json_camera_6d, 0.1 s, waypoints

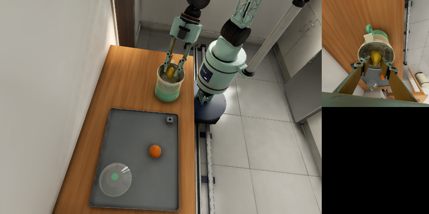R 57 -196 951, -29 78 55, 88 44 -16, 42. Base. Camera 903, 10 -52 -85
{"arm": {"position": [0.057, -0.196, 0.951], "rotation": [0.367, -0.438, 0.821, 0.884, 0.439, -0.162], "gripper": 0.042}, "base": [0.000, 0.000, 0.000]}

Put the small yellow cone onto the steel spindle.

{"arm": {"position": [0.057, -0.191, 0.959], "rotation": [0.367, -0.438, 0.820, 0.884, 0.439, -0.161], "gripper": 0.033}, "base": [0.000, 0.000, 0.000]}
